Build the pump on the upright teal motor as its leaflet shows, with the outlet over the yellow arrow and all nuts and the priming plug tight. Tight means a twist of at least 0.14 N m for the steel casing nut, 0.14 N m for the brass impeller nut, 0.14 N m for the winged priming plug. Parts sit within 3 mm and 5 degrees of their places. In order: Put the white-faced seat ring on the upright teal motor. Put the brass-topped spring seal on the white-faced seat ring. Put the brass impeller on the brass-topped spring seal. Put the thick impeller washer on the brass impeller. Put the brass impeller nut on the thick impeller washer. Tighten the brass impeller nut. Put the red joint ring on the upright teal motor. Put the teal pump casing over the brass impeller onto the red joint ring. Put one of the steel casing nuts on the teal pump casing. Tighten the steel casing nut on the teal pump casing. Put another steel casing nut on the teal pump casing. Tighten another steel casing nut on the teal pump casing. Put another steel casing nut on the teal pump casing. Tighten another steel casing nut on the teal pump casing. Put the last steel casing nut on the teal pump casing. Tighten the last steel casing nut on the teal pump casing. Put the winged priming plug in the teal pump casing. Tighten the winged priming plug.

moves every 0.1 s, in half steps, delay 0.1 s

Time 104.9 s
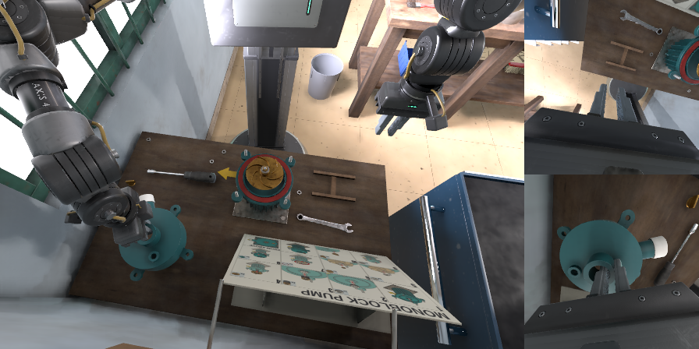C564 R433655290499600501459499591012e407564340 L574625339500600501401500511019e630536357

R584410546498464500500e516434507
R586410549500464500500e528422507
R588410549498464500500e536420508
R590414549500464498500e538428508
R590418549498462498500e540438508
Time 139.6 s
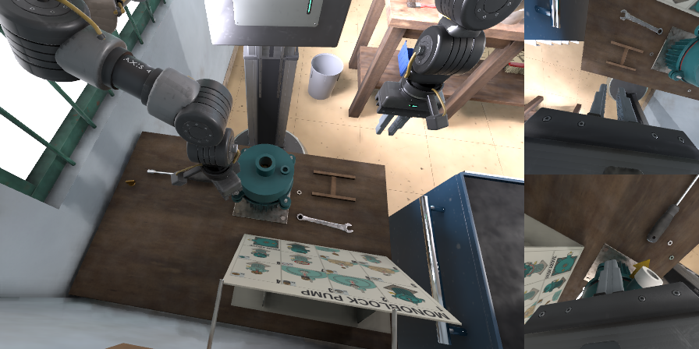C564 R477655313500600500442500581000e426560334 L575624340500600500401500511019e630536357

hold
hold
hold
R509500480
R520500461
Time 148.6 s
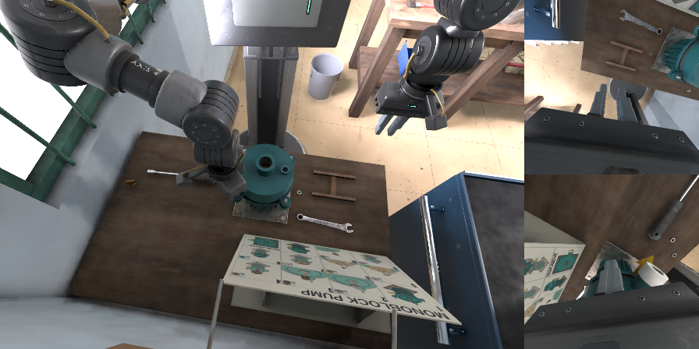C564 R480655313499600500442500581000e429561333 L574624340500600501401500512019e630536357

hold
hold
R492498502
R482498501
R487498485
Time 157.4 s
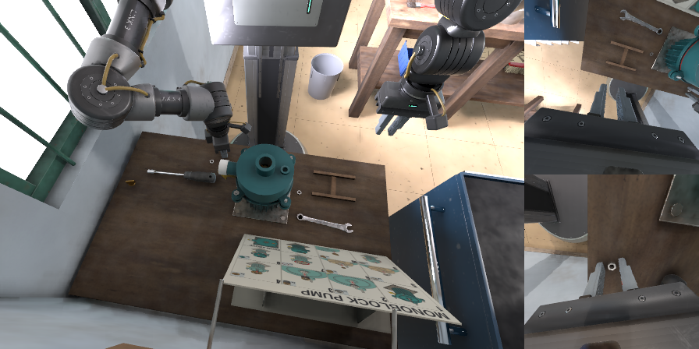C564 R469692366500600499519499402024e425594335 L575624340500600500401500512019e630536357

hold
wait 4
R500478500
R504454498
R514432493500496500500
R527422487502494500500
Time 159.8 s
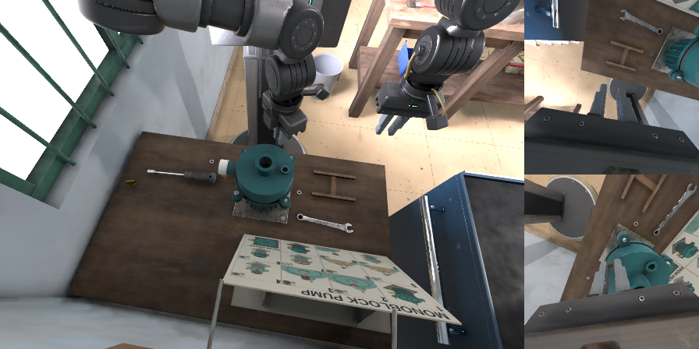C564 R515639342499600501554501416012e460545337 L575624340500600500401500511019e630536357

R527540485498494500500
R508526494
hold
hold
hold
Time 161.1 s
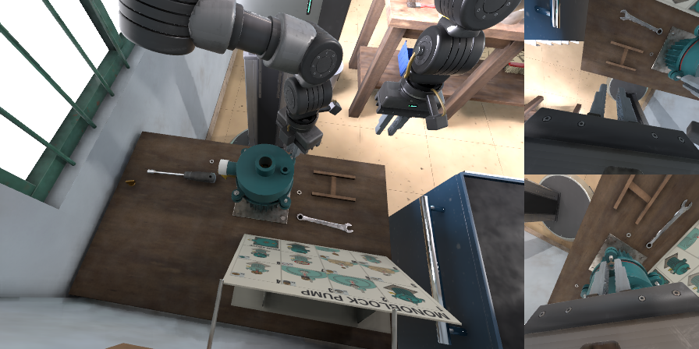C564 R523647339500600500559500419012e468551336 L575624340500600500401500512019e630536357

R500512502
R500512500
R500512500
R500512500
R500512500
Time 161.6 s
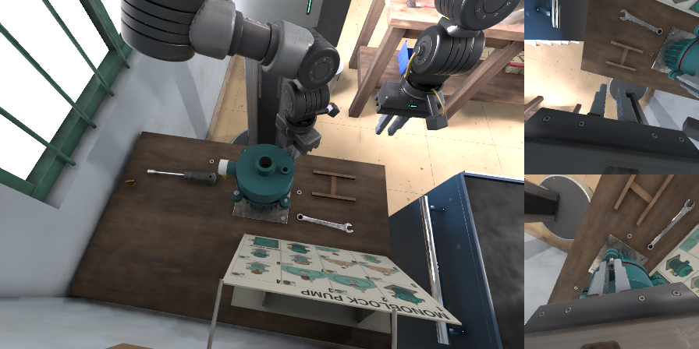C564 R522650339500600500559500419012e468553336 L575624340500600500401500512019e630536357

R500512500
R500512500
R500512500
R500512500
R500512500
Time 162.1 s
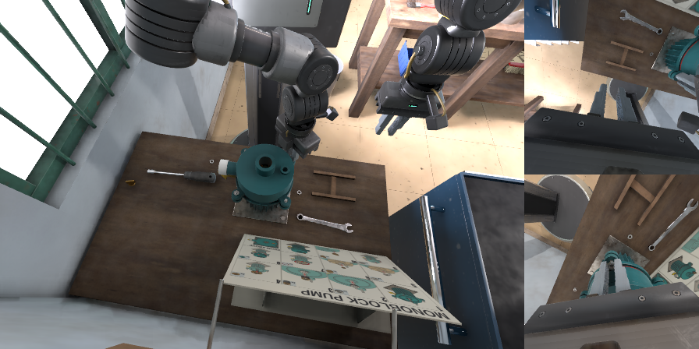C564 R523653339500600500559500419012e468555335 L575624340500600500401500512019e630536357

R500508500
R500500500
hold
hold
hold
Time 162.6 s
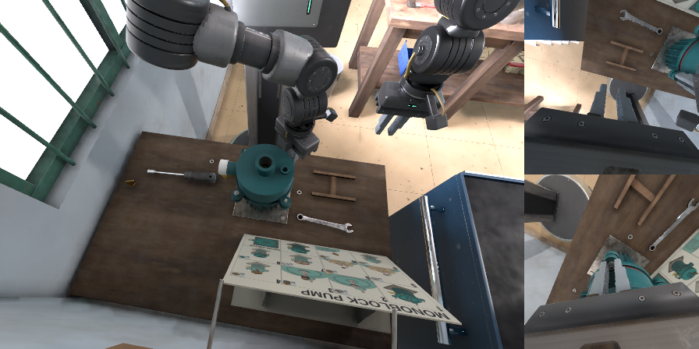C564 R522654339500600500559500419012e468556335 L575625340500600501401500512019e630536357

hold
hold
R500500500500500500514
R500500500500500500506
hold
hold
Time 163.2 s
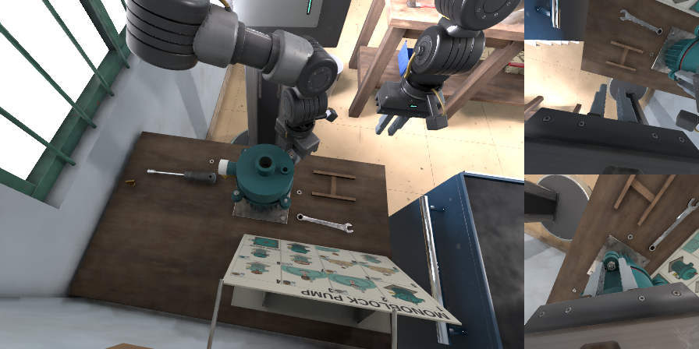C564 R522654339500600500559500419026e468556335 L575624340500600500401500512019e630536357

hold
hold
R508500506
R523502517
R529504530
R518504535
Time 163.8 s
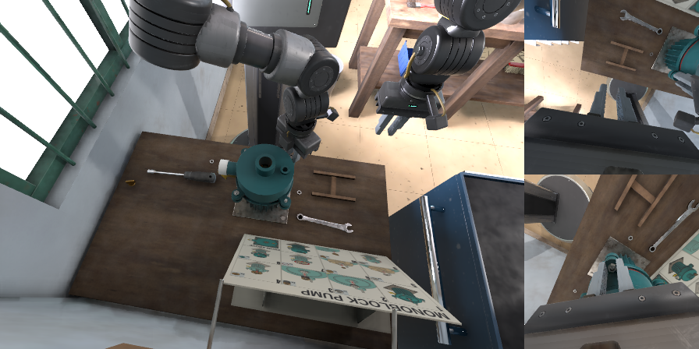C564 R524654340500600500558500419018e470556336 L574624340500600501401500512019e630536357

R503502528
R497502518
hold
hold
hold
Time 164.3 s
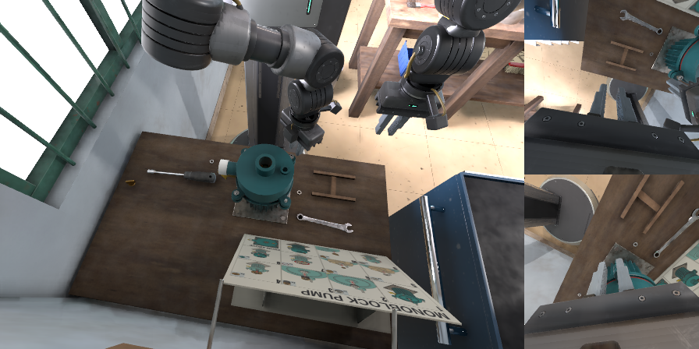C564 R526655346500600500559500419018e473557336 L574624340500600500401500512019e630536357

R494500504500500500482
R486500507
R480500507
R482500499
R487500485
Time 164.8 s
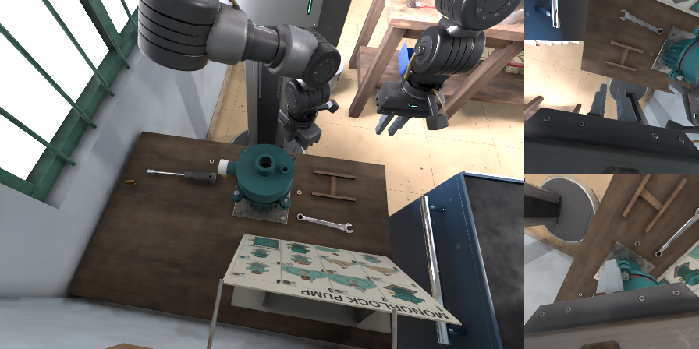C564 R524655346500600500559500419000e471557336 L575624340500600500401500512019e630536357

R493500474
R501500480
R507498490
R513498487
R517498477
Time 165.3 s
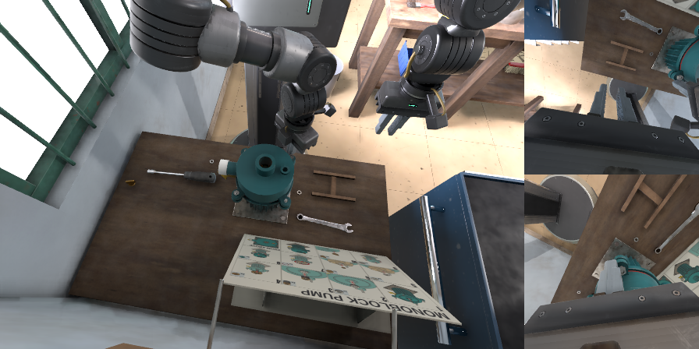C564 R523655344500600501559501419000e469557335 L574624340500600500401500512019e630536357

R520498469
R516498469
R505500474
R499500480
R507500486
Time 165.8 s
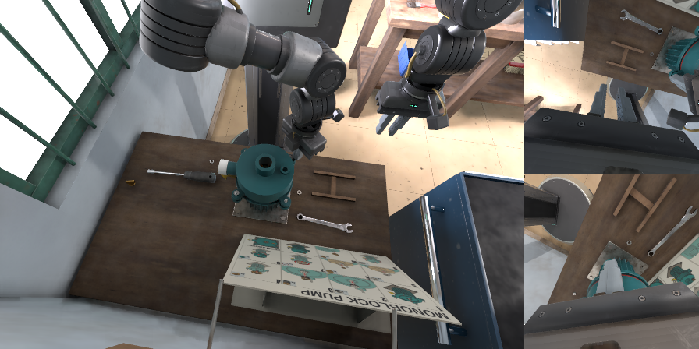C564 R527655339501600501559500419000e472557336 L575624340500600500401499511019e630536357

R518500495
R511500517
R492500538
R470498546
R460498540
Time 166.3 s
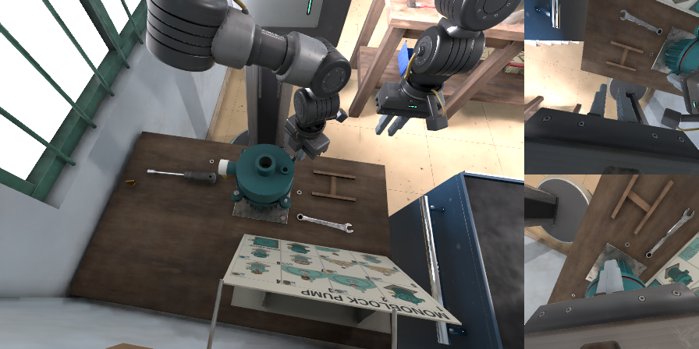C564 R528655341500600500558500419000e474558336 L575625340500600501401499512019e630536357

R465500512
R481502487
R499500482
R511500491
R517500489
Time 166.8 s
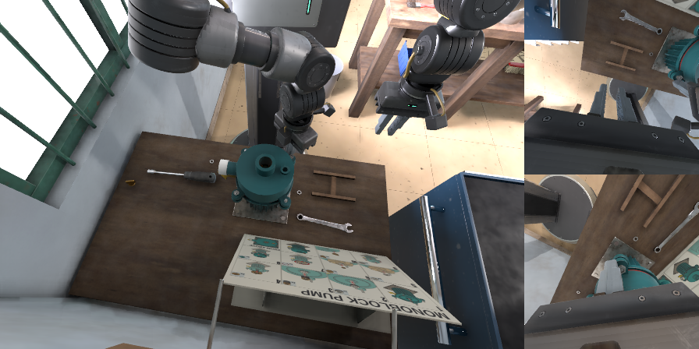C564 R522655343500600500559500419000e468557335 L574624340500600500401500512019e630536357

R521500481
R520500471
R516498469
R505498474
R499500480
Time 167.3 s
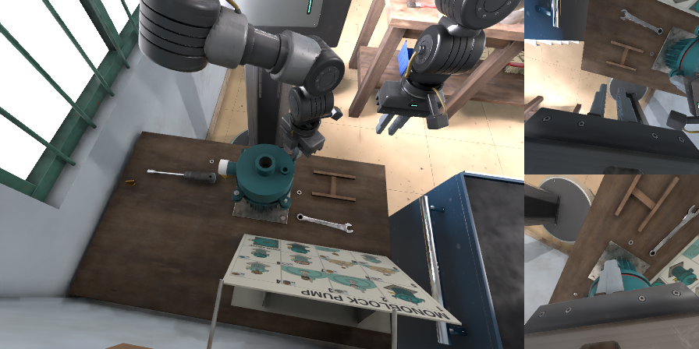C564 R526655340500600501559500419000e471558336 L575624340499600500401499511019e630536357

R507498486
R518498493
R511498515
R492500538
R469500548
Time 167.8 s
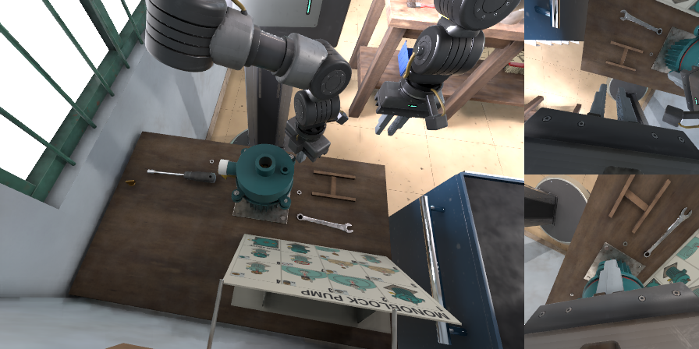C564 R529655338500600500558500419000e474558337 L574624340500600500401500512019e630536357

R460500540
R465500512
R481500485
R499500482
R511500491
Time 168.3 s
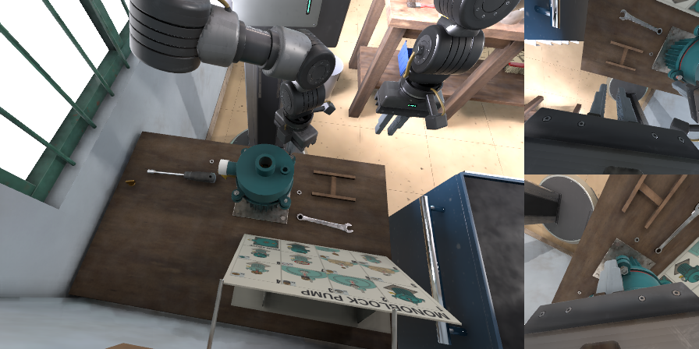C564 R522655344501600500558499419000e468557335 L574624340500600500401500512019e630536357

R517500489
R519500479
R520500471
R516500469
R505500474
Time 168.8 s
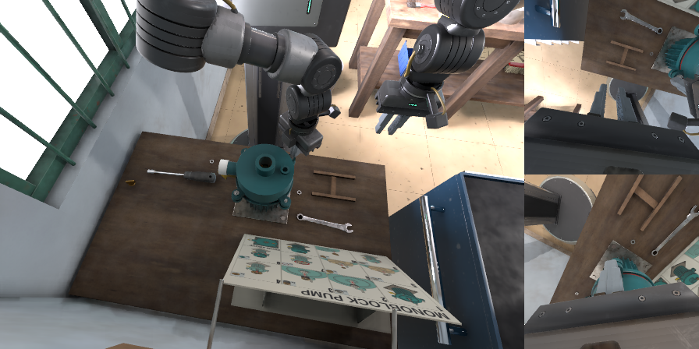C564 R525655342500600501559500419000e471558336 L575624340500600500401500511019e630536357

R499500480
R509500488
R520500491
R522500495
hold
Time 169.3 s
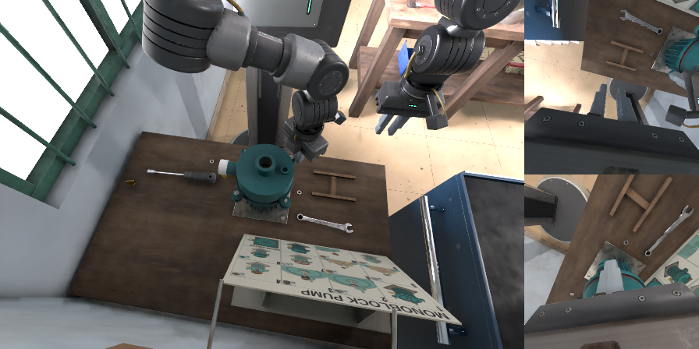C564 R528655338500600500558500419000e473558336 L574624340500600500401500512019e630536357

hold
hold
hold
R489498521
R478498539
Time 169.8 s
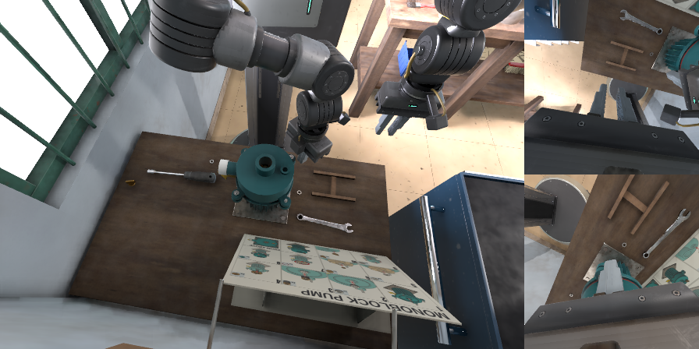C564 R530655337500600500559500419000e475558337 L574624340500600500401500512019e630536357

R465500548
R460500540
R467500512
R483500487
R499500480
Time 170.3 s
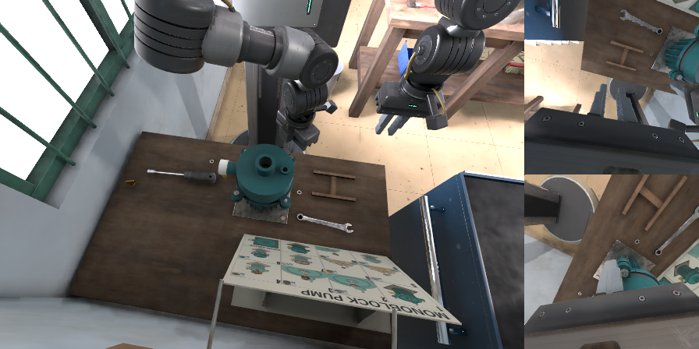C564 R523655345501600500559499419000e469558335 L574624340500600500401500512019e630536357

R509500490
R515500489
R519500479
R520500471
R514500469
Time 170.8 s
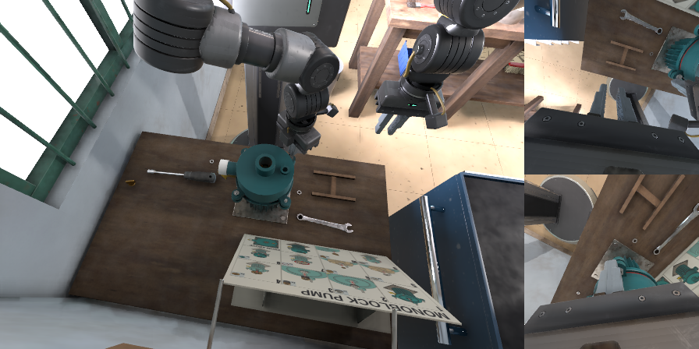C564 R524655343500600501559501419000e470558335 L574624340500600500401500512019e630536357

R503500474
R499500480
R509500486
R518500493
R511500515
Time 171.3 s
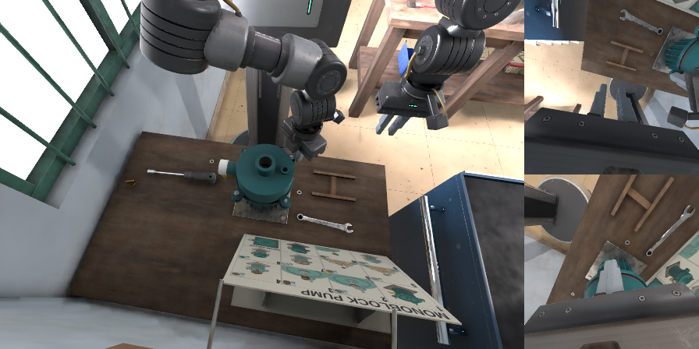C564 R527655338501600501558500419000e472558336 L575624340500600500401500511019e630536357

R492500538
R470498546
R458498542
R465500512
R483500487
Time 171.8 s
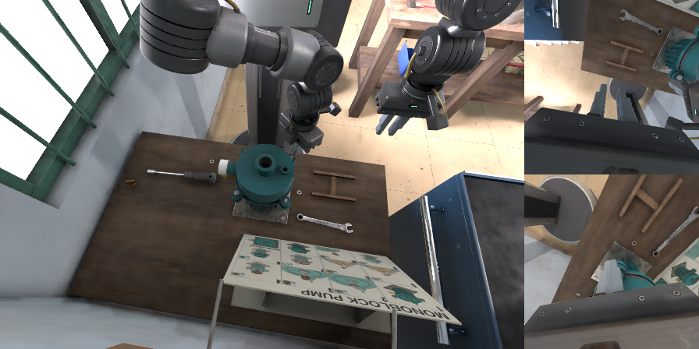C564 R524655345500600500559500419000e470558335 L575624340500600500401499512019e630536357

R501500480
R511500489
R515500489
R519500479
R520500471
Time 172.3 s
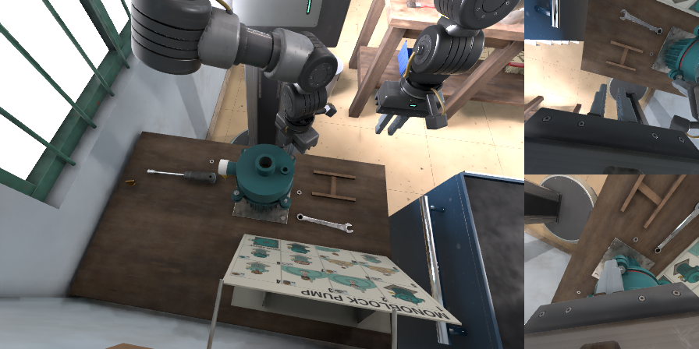C564 R523655344500600501559501419000e469558335 L574624340500600500401500512019e630536357

R516500467
R505500474
R499500482
R507500486
R516500493
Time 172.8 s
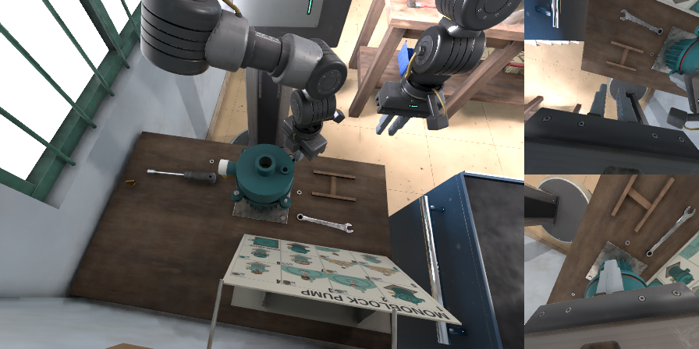C564 R527655339501600501559500419000e471559336 L575624340500600500401499511019e630536357

R509498514
R492500538e500490502
R478500539e486492497
R475500527
R480498507
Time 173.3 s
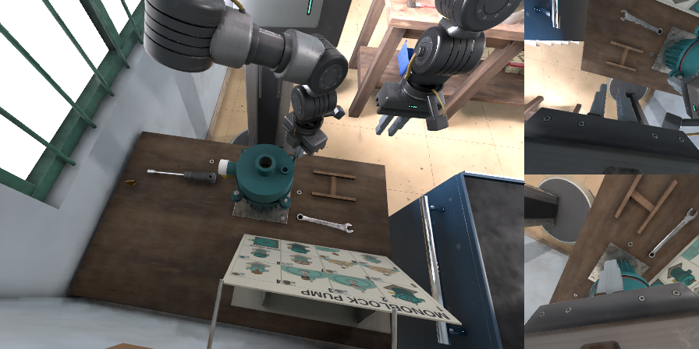C564 R527655342500600500558500419000e472557336 L575625340500600501401499512019e630536357

R484500493
R497500484
R505502482
R509502476
R509500474
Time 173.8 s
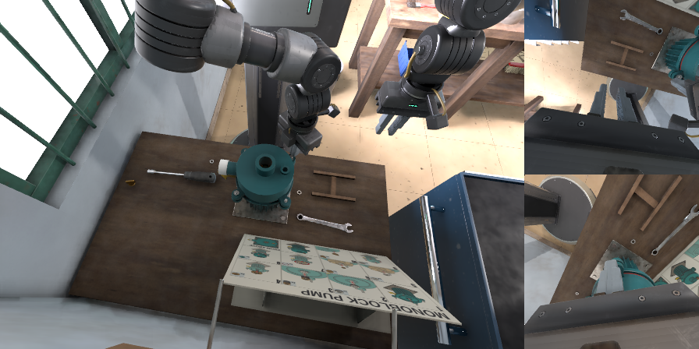C564 R525654342501600501559500419000e470558335 L575624340500600500401499511019e630536357

R505500474
R499500478
R495500482
hold
hold
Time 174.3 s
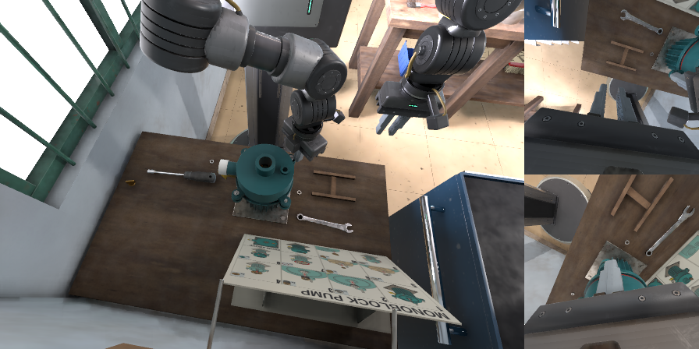C564 R527655338501600501559500419000e471558336 L575625340499600500401499511019e630536357

hold
hold
R496500502
R498500502
R508500500
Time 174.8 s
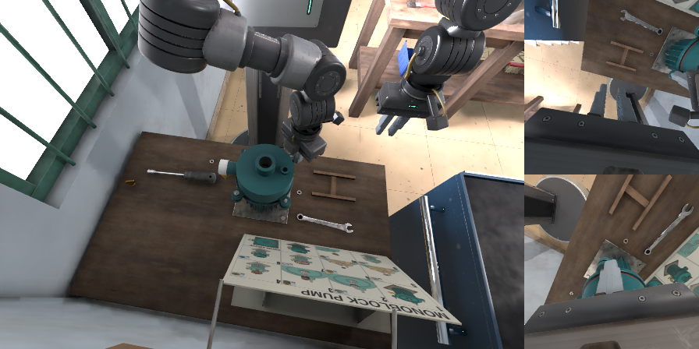C564 R526655337501600500559499419000e471558336 L575625340500600501401499512019e630536357

R518500503
R515500519
R500500534
R482500537
R472500529
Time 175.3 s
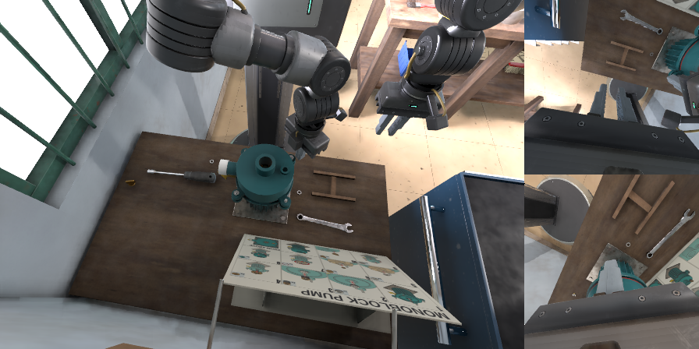C564 R528655341500600500559500419000e474558336 L575625340500600500401499512019e630536357

R473500511
R482500495
R495500486
R507500482
R511500475
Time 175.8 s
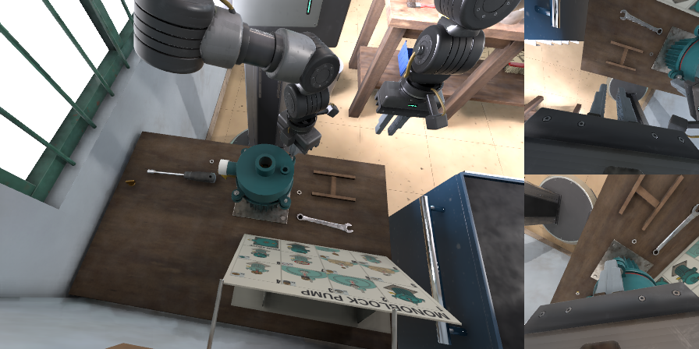C564 R524655343501600501559500419000e470558335 L575624340500600500401500511019e630536357

R511500473
R505500472
R499500476
R495500484
hold
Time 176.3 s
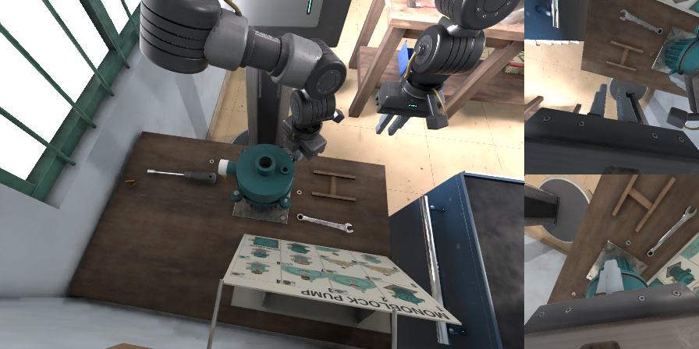C564 R527655339501600501559501419000e471558336 L575624340500600500401500511019e630536357

hold
hold
R504500498496500502519
R512500509
R507500522
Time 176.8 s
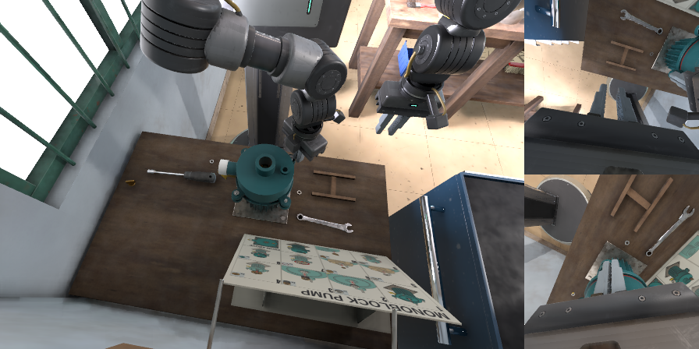C564 R527655339500600500558500419011e472558336 L575624340500600500401500511019e630536357

R497498526500496500500
R487498515500484500500
R482500499500472500500
R480502491500462500500
R481502489500460500500
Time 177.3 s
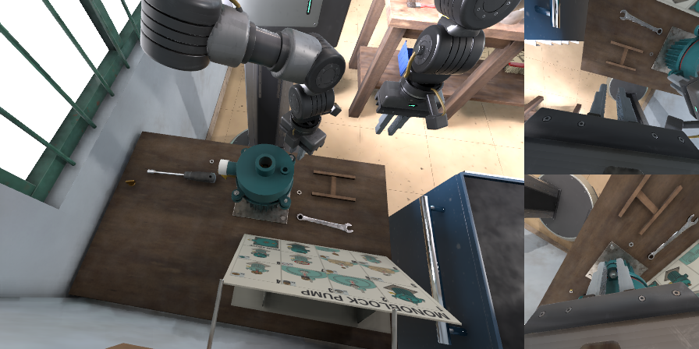C564 R526655342500600500568500426019e472557336 L574624340500600500401500512019e630536357

R484500493500460500500
R488498495500462500500
R494498498500460500500
R498500498500462500500
R498500500500476500500
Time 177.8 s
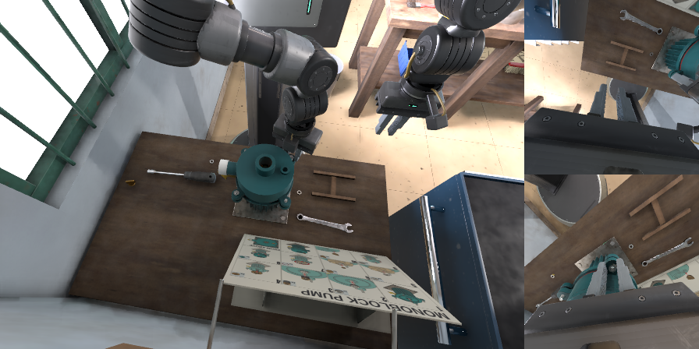C564 R523655340500600500588500453019e470555336 L575624340500600500401500512019e630536357

R500500500500490500500
hold
R500500500
hold
R500500500500500500481
R500500500
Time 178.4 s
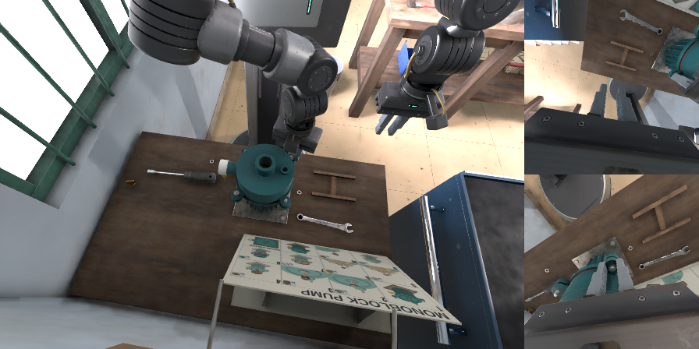C564 R523655340500600500591500459019e470554336 L575624340500600500401500512019e630536357

hold
hold
R500500500500508500500
R500500500500522500500
R500500500500534500500
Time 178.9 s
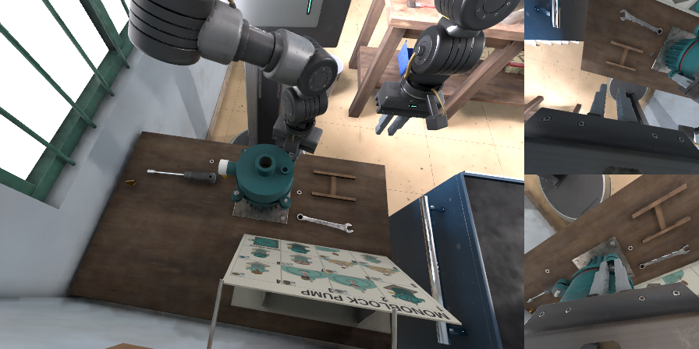C564 R523655340500600500590500457012e470555336 L575624340500600500401500512019e630536357

R502500500500538500500
R500500500500540500500
R500500500500540500500
R500500500500540500500
R500500500500540500500
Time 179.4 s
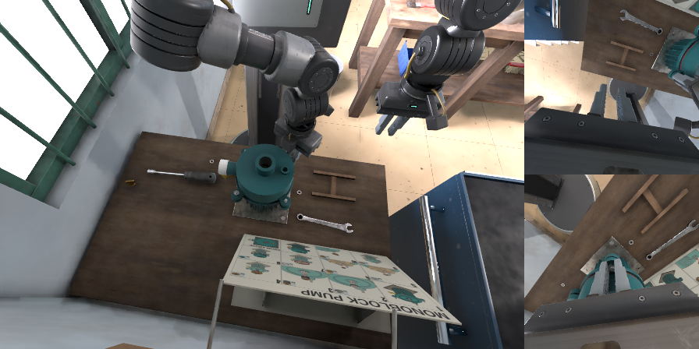C564 R523655340500600500572500431012e469557335 L575624340500600501401500512019e630536357

R500500500500540500500
R500500500500540500500
R500500500500534500500
R500500500500526500500
R500500500500518500500
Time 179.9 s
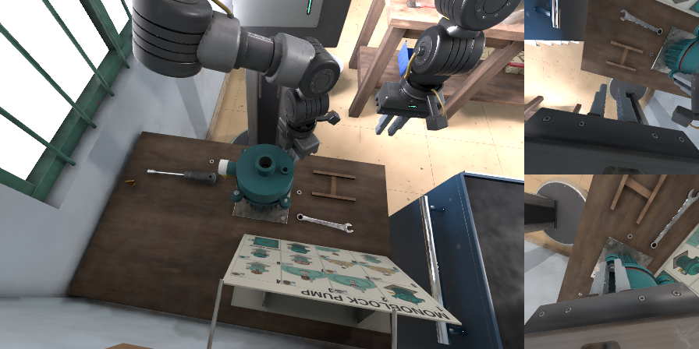C564 R523655339500600500548500412012e469559335 L575624340500600501401500512019e630536357

R500500500500514500500
R500500500500514500500
R500500500500514500500
R500500500500514500500
R500500500500514500500
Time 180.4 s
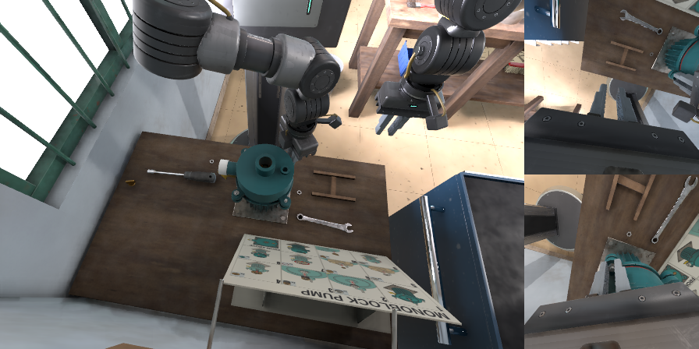C564 R523655339500600500538500407012e469560335 L575624340500600500401500512019e630536357

R500500500500516500500
R500500500500498500500
hold
hold
hold
